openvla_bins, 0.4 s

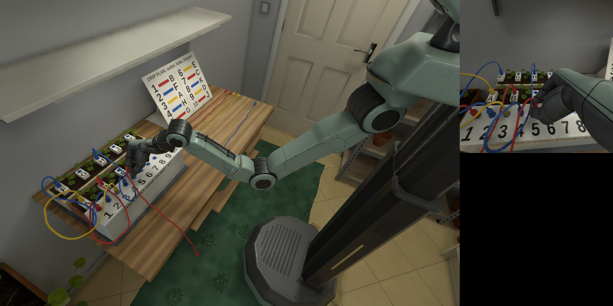R -350 63 794, -45 83 33, -67 -55 50, 0, tips 20 43 148, 21 70 150, 8 54 76, -13 52 68. Base. Camera 1613, 9 -69 -72

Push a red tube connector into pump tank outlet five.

131 128 131 128 128 128 0 128 124 129 128 131 129 128 128 129 128 128 128 128 128 128
